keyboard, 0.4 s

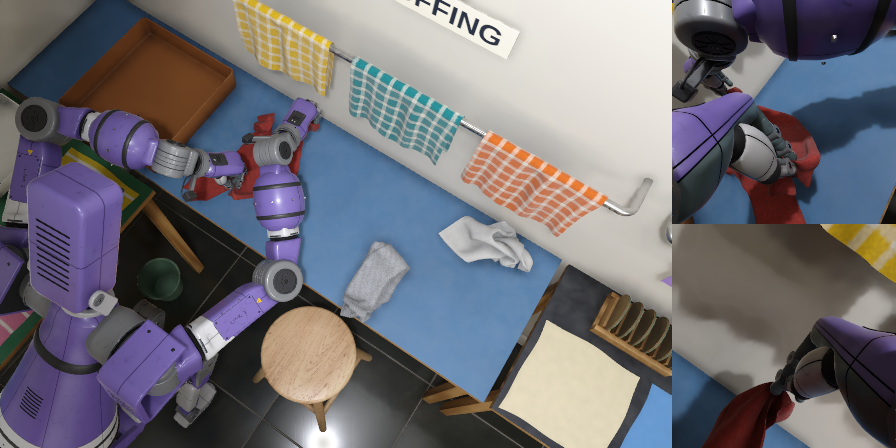R -64 1217 758, 20 89 41, 39 -46 80, 0, tips 10 53 121, 20 40 121, 4 56 128, -13 47 122. L -239 1231 573, 0 100 0, -90 1 -43, 0, tips 15 -39 125, 21 -51 126, 5 -49 125, -13 -46 122. Base. Camera 2126, 1 93 35, 100 -1 0

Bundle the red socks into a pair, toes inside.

R> a24 f7 w19 q3 l1 L> a20 f5 w13 q2
